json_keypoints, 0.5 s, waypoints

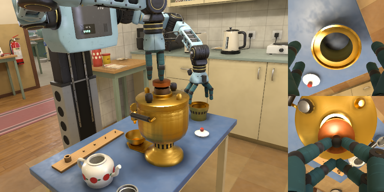R 484 -66 302, 0 0 -100, 65 -76 0, 10, tips 19 -12 130, 19 14 131, -19 5 128, -19 -6 128. L 457 306 103, 0 1 -100, 50 87 0, 104, tips 19 60 131, 19 -60 131, -19 -60 131, -19 60 131. Base. Camera 910 -620 476, -62 72 -33, 77 64 -6
{"right": {"points": [484.6, -66.0, 422.5, 474.5, -54.6, 302.5, 494.0, -77.3, 302.5], "thumb": [18.5, -12.0, 130.4], "index": [18.6, 14.1, 130.7], "middle": [-18.6, 5.4, 127.9], "ring": [-18.6, -5.9, 127.9]}, "left": {"points": [457.2, 305.2, 223.3, 487.6, 359.8, 103.5, 425.9, 251.9, 103.2], "thumb": [19.0, 60.4, 130.8], "index": [18.6, -60.1, 131.2], "middle": [-18.6, -60.3, 131.1], "ring": [-18.6, 59.7, 131.2]}, "base": [0.0, 0.0, 0.000]}

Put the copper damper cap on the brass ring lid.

{"right": {"points": [484.5, -65.3, 413.8, 477.7, -57.6, 293.9, 490.7, -72.8, 293.8], "thumb": [18.5, 0.3, 124.7], "index": [18.6, -5.8, 121.7], "middle": [-18.6, -6.1, 122.1], "ring": [-18.6, 5.7, 122.1]}, "left": {"points": [457.2, 305.3, 223.3, 487.8, 360.0, 103.5, 425.9, 251.9, 103.2], "thumb": [19.0, 60.6, 130.8], "index": [18.6, -60.2, 130.7], "middle": [-18.6, -60.1, 130.5], "ring": [-18.6, 60.7, 130.6]}, "base": [0.0, 0.1, 0.000]}
